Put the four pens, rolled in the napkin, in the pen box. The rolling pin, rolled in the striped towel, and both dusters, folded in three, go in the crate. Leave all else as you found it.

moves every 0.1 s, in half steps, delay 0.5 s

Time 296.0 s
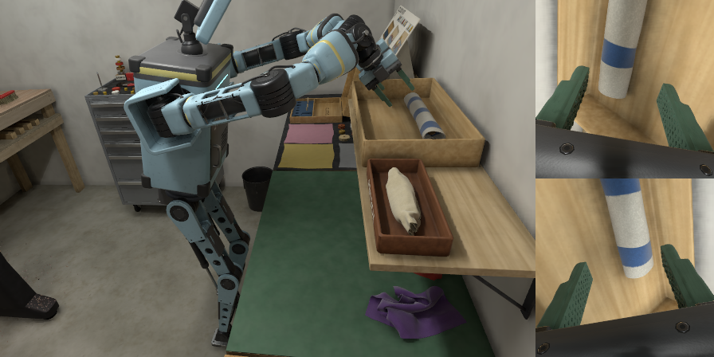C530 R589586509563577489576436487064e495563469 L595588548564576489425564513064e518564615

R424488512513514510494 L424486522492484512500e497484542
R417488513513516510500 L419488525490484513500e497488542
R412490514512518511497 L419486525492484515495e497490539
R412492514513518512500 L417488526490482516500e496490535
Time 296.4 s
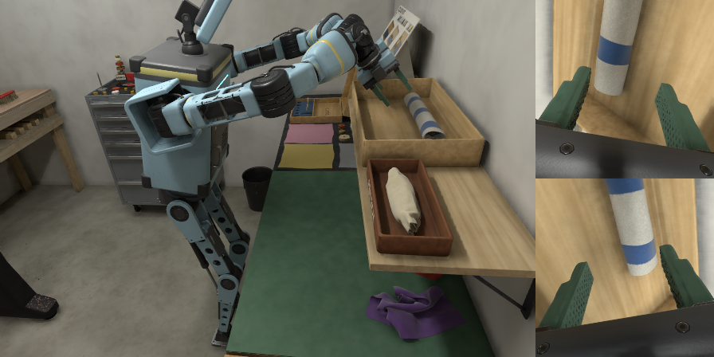C530 R584585510561578489576438482061e494562467 L591586549561578490422562509058e518563617

R415496512515518511497 L420492526490482516497
R424492510515518511500 L429490524490482516500
R434500506515520511500 L439500521490480516500
R444508505518524509500e489500481 L447510519488476513500
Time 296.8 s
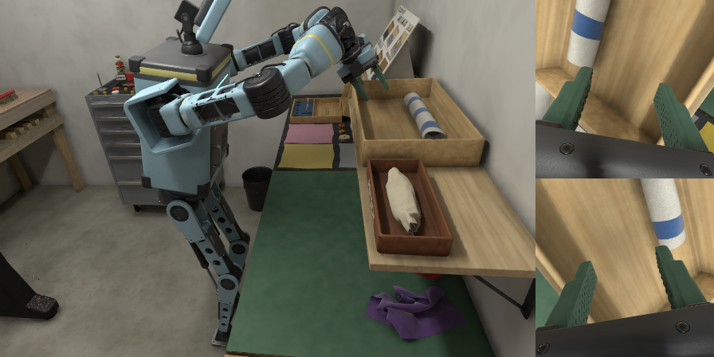C530 R567582512555583489577445467052e490560461 L574583554555583491417555496053e517560626

R447516503519526507500 L452518520486472512497
R449526502520528504500 L454526520483472511500
R450534500520530504496 L454532520482470510500
R452540499520532504500 L456540519482470510500
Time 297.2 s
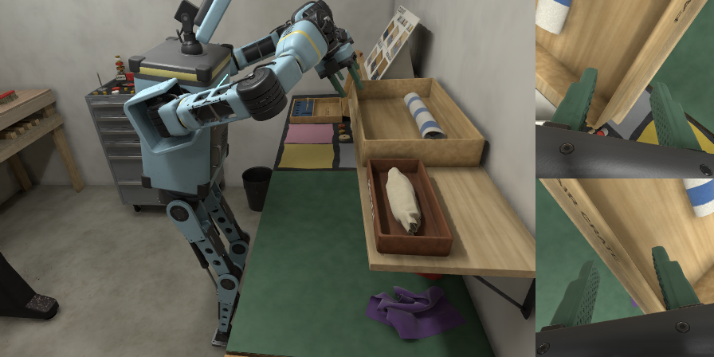C530 R551581514547588492575455452049e488559456 L558581559547588492413545480050e516560633

R454546495521532506500 L459546519482470513500
R456550495522530505500 L462552520482468513500e496528535
R459552495521530503500 L463552518482468513496
R461550494520530504500 L466550519482470510500
